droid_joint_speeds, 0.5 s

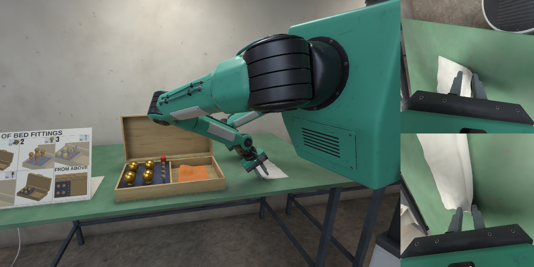R joints 78 -2 -123 44 87 -89 63, 680 -124 28, -12 -56 -82, 18 80 -57, 22. L joints 76 20 -117 101 81 -30 68, 441 -70 24, -11 -54 -83, 18 81 -55, 22. Torso joints 721. Base. Camera -212 520 494, 88 -37 -30, -39 -92 -2

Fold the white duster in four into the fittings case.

[0.14, 0.15, 0.14, 0.28, 0.05, 0.08, 0.09, 0.80, 0.22, -0.02, -0.04, 0.14, -0.02, -0.22, 0.22, 0.80, -0.001, 0.000, 0.000, 0.000]
